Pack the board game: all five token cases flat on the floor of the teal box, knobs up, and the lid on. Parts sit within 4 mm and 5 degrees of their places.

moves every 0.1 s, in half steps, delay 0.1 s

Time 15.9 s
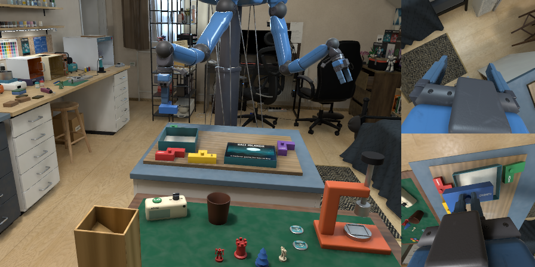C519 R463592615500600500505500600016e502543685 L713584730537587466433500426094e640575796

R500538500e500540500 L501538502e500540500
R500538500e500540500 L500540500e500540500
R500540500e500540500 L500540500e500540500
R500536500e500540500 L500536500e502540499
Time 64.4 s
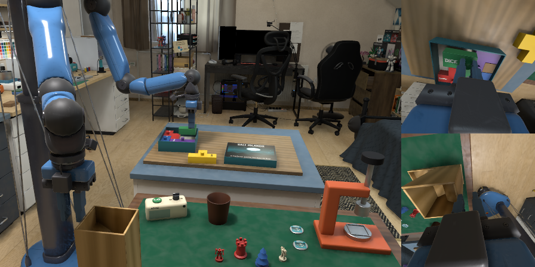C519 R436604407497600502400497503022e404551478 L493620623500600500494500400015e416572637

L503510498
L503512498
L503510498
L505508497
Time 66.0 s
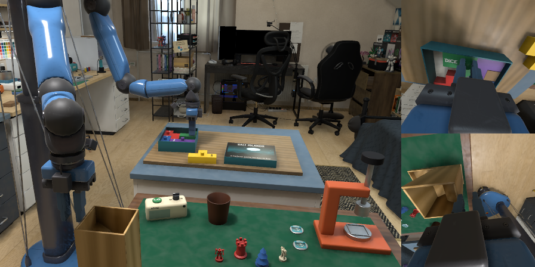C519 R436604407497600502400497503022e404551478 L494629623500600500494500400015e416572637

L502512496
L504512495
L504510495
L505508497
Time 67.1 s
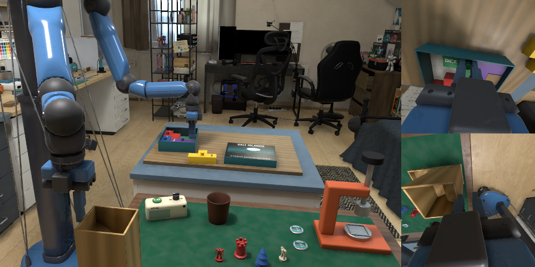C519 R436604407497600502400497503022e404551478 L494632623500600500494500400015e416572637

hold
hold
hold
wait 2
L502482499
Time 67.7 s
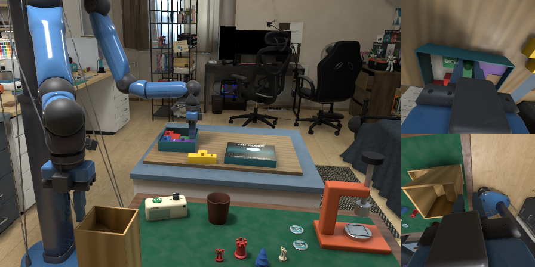C519 R436604407497600502400497503022e404551478 L494633623500600500494500400024e416572637

L502460496500502500500
L505454487500510500500
L508460473501520502508
L514476457501536502500
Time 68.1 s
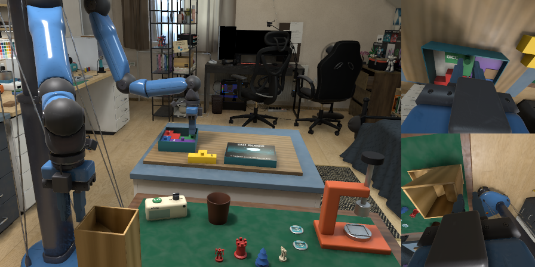C519 R436604407497600502400497503022e404551478 L494626622500600499491499400024e416572637

L518492442500552500500
L519500429500562500500
L521500420500570500500
L523500417500572500500
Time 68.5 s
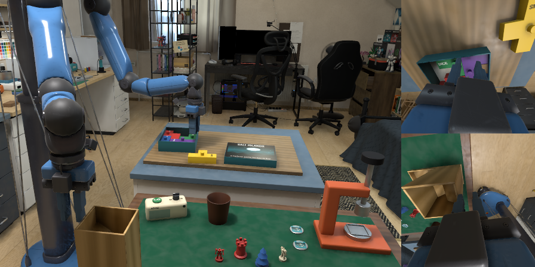C519 R436604407497600502400497503022e404551478 L498622608500600500450500413032e423569630

L523502417500572500500
L523500417500572500500
L523500419500572500500
L520498423500568500500
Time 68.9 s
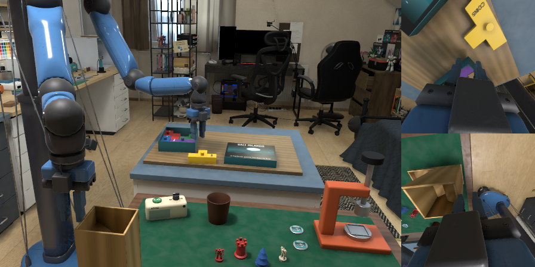C519 R436604407497600502400497503022e404551478 L503622590500600500412500453032e431563622

L519500429500562500500
L517508443500550500500
L514514457500538500500
L509510470498526501500
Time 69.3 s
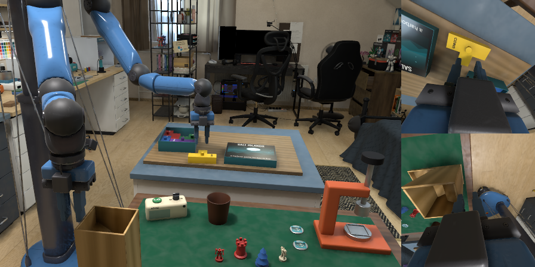C519 R436604407497600502400497503022e404551478 L506623576500600501400500494032e438556614

L508504483498514501500
L504504492
L502504496
L501504497500500500500
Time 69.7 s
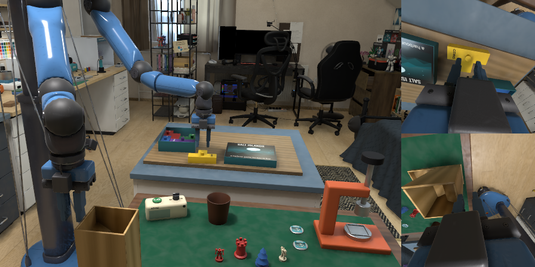C519 R436604407497600502400497503022e404551478 L507624573500600500400500504032e439555613

hold
L503502498
hold
hold
L503510498
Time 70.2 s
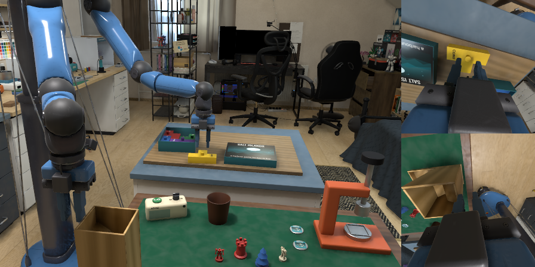C519 R436604407497600502400497503022e404551478 L507624573500600500400500504032e439555613

L503518498
L503524498
L502528499502500499500
L502530499
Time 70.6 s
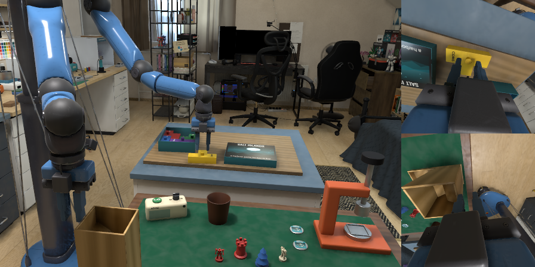C519 R436604407497600502400497503022e404551478 L507629573500600500400500504032e440554612

L502526499
L503518498
L503512498
hold
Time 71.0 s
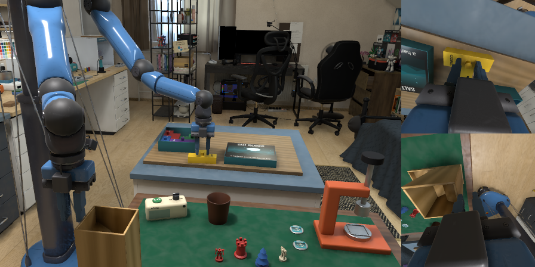C519 R436604407497600502400497503022e404551478 L507633573500600500400500504032e441553611

hold
L502502496500500500468
hold
hold
hold
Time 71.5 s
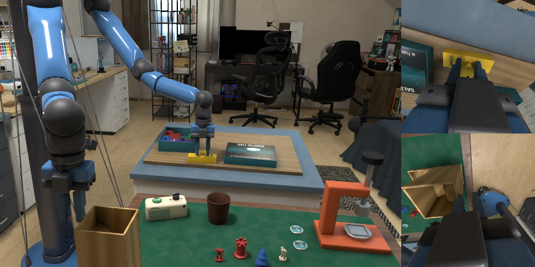C519 R436604407497600502400497503022e404551478 L507633573500600500400500504030e441553611

hold
hold
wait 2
L502482499
L502460499
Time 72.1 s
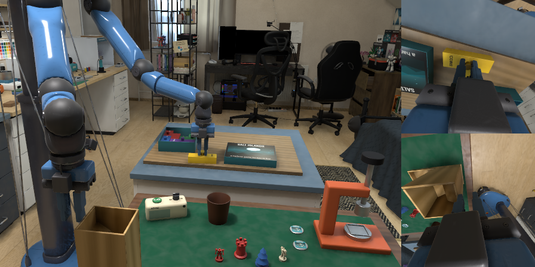C519 R436604407497600502400497503022e404551478 L507633573500600500400500504016e440553612

L502446499
L502440499
L501452504501490502500
L497472514501478502500
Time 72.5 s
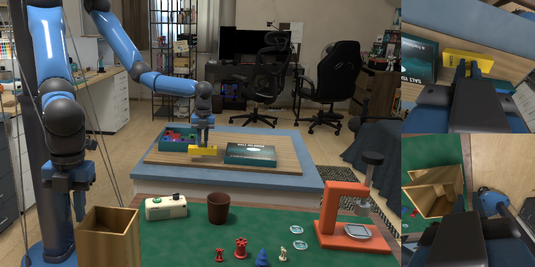C519 R436604407497600502400497503022e404551478 L507620573501600500400501503016e438556613

L494488526500464500500
L491496537500452500500
L488502547501440502500
L486502551501432502500
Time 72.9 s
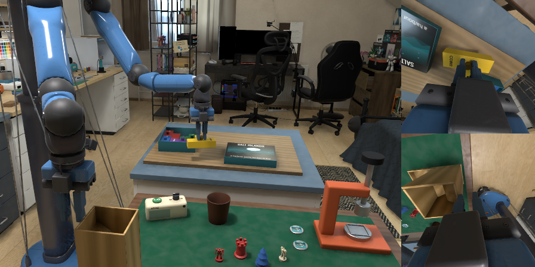C519 R436604407497600502400497503022e404551478 L505618581501600500404501472016e433560618

L486502551500430500500
L484502552500430500500
L486502553501430502500
L486502553501430502500
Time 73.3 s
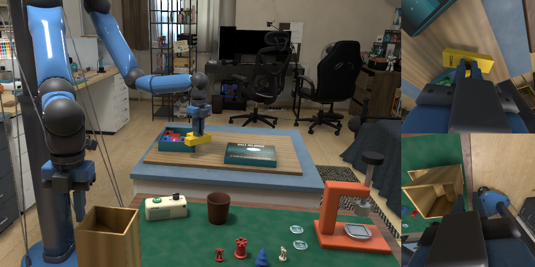C519 R436604407497600502400497503022e404551478 L501618591501600500427500432016e429565624

L484502552501430502500
L484502552501430502500
L486502551500430500500
L486502553500430500500
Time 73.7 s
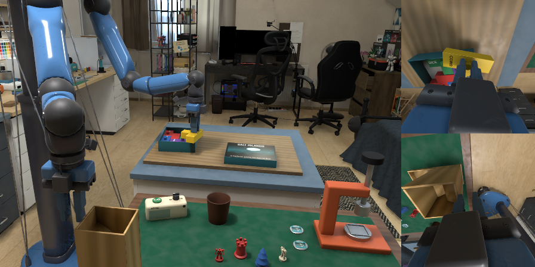C519 R436604407497600502400497503022e404551478 L497618603500600500473500404016e423568630

L486500553501430502500
L486500551501430502500
L484502552501430502500
L484502552501430502500
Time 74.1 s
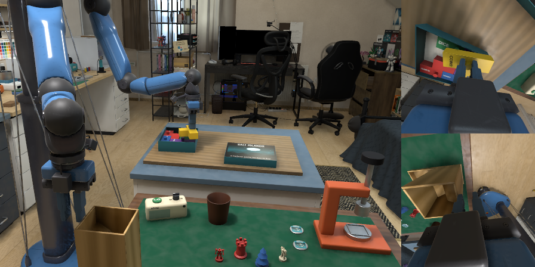C519 R436604407497600502400497503022e404551478 L494618615500600499526500403016e418571635

L484500552503430501500
L484500552503430501500
L486500553500430500500
L484500552500430500500
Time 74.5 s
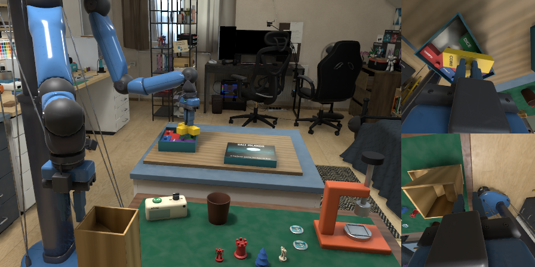C519 R436604407497600502400497503022e404551478 L489618629499600500576500435016e411574640

L487498548501434502500
L489500544501440502500
L490506536500450500500
L492510527502462499500
